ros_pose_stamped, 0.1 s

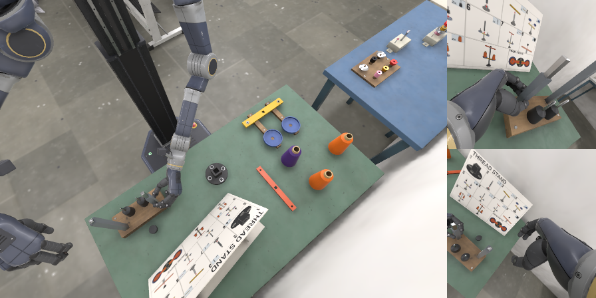R 449 -422 353, 0 0 -100, 97 25 0, 48, tips 15 15 124, 24 78 125, 7 78 125, -10 40 66, -22 39 60. L 420 -232 75, -2 -91 -41, -100 2 1, 13, tips 15 -32 124, 25 -59 126, 6 -61 125, -10 -41 57, -22 -42 51. Base. Camera 699 -112 900, -33 23 -92, 61 79 -1
right_pose: {position: {x: 0.4491, y: -0.4224, z: 0.3528}, orientation: {x: -0.614, y: -0.790, z: 0.000, w: 0.001}}
right_gripper: {position: 0.0477}
right_thumb: {thumb_x: 0.0151, thumb_y: 0.0155, thumb_z: 0.1242}
right_index: {index_x: 0.0236, index_y: 0.0780, index_z: 0.1254}
right_middle: {middle_x: 0.0065, middle_y: 0.0783, middle_z: 0.1252}
right_ring: {ring_x: -0.0100, ring_y: 0.0404, ring_z: 0.0663}
right_little: {little_x: -0.0217, little_y: 0.0391, little_z: 0.0598}
left_pose: {position: {x: 0.4203, y: -0.2320, z: 0.0748}, orientation: {x: 0.590, y: -0.596, z: 0.380, w: 0.391}}
left_gripper: {position: 0.0126}
left_thumb: {thumb_x: 0.0148, thumb_y: -0.0323, thumb_z: 0.1239}
left_index: {index_x: 0.0246, index_y: -0.0593, index_z: 0.1256}
left_middle: {middle_x: 0.0058, middle_y: -0.0605, middle_z: 0.1254}
left_ring: {ring_x: -0.0102, ring_y: -0.0412, ring_z: 0.0569}
left_little: {little_x: -0.0216, little_y: -0.0415, little_z: 0.0513}
base: {forward: 0.0000, left: 0.0000, turn_left: 0.000}

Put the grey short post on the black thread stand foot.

right_pose: {position: {x: 0.4490, y: -0.4223, z: 0.3529}, orientation: {x: -0.614, y: -0.790, z: 0.000, w: 0.001}}
right_thumb: {thumb_x: 0.0153, thumb_y: 0.0160, thumb_z: 0.1242}
right_index: {index_x: 0.0236, index_y: 0.0775, index_z: 0.1255}
right_middle: {middle_x: 0.0066, middle_y: 0.0777, middle_z: 0.1253}
right_ring: {ring_x: -0.0101, ring_y: 0.0407, ring_z: 0.0664}
right_little: {little_x: -0.0214, little_y: 0.0392, little_z: 0.0599}
left_pose: {position: {x: 0.4206, y: -0.2321, z: 0.0754}, orientation: {x: 0.589, y: -0.596, z: 0.381, w: 0.391}}
left_gripper: {position: 0.0000}
left_thumb: {thumb_x: 0.0169, thumb_y: -0.0513, thumb_z: 0.1180}
left_index: {index_x: 0.0224, index_y: -0.0484, index_z: 0.1216}
left_middle: {middle_x: 0.0054, middle_y: -0.0505, middle_z: 0.1212}
left_ring: {ring_x: -0.0105, ring_y: -0.0414, ring_z: 0.0568}
left_little: {little_x: -0.0212, little_y: -0.0416, little_z: 0.0511}
base: {forward: -0.0002, left: -0.0002, turn_left: 0.000}
